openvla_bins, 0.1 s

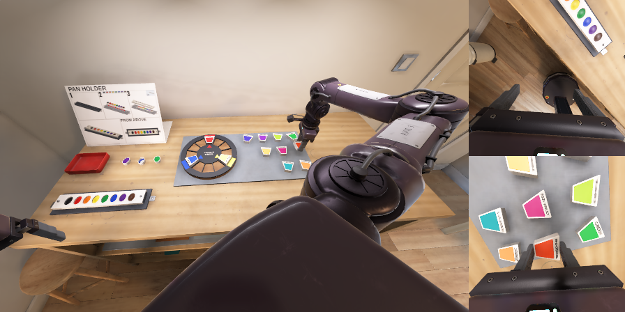R 325 -56 774, 0 63 77, 13 -77 63, 49. L -449 217 333, 0 64 77, 72 -53 44, 110. Base. Head -44 50. Camera 622, 0 -64 -77

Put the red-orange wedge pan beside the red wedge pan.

116 125 127 127 129 130 84 128 128 128 128 128 128 255 128 128 128 128 128
